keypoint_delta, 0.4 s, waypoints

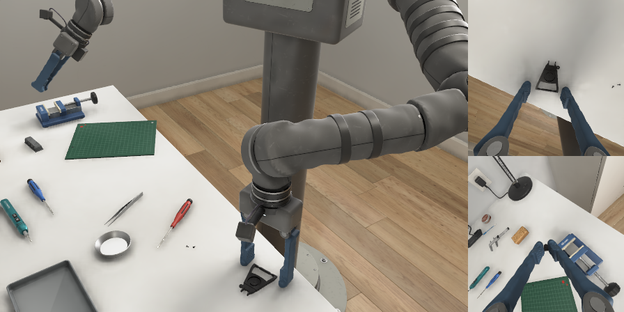R -509 505 1114, -64 74 -21, -2 26 97, 9. L 62 619 584, 0 100 0, -80 0 61, 68. Camera 1385, 0 55 84, 100 -1 0

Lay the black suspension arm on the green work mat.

R500500500500501504500499495 L500503500508500494492500506
